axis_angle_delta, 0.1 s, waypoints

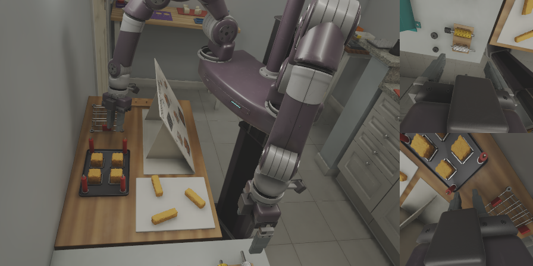R 441 -224 109, 16 16 -97, 55 -84 -5, 29. L 345 404 226, -1 0 -100, -40 -92 1, 94. Base. Camera 753 642 822, -51 -61 -61, -83 54 15

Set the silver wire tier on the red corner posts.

right position: 0.2 -1.0 -0.2; rotation: -0.14 0.27 -0.95 4.8
left position: 0.0 0.0 0.0; rotation: 0.19 -0.31 0.93 0.3
base: 0.1 0.0 0.1
